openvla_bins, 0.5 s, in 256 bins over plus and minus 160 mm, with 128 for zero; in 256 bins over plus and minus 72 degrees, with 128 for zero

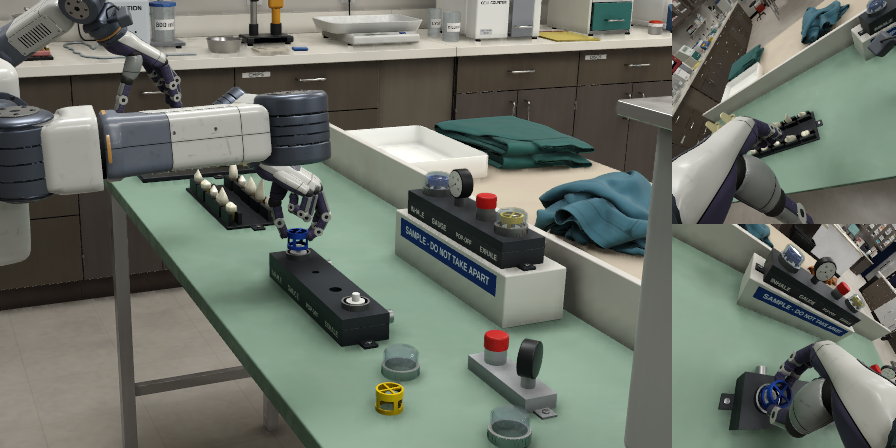R -63 11 1689, -1 96 29, 100 2 -2, 28, tips 15 24 124, 24 67 125, 7 67 125, -10 43 56, -22 42 50. L -337 -213 1823, -1 95 30, -77 18 -62, 96, tips 15 12 123, 21 -106 124, 4 -106 125, -13 -107 122, -28 -104 102. Base. Camera 605, 1 -95 -30

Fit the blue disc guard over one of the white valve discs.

128 131 129 128 130 129 35 128 128 128 128 128 128 128 128 128 128 128 128 128 128 128 128 128 128 128 128 128 255 128 128 128 128 128 128 128 128 128 128 128 128 128 128 128 128 128 128
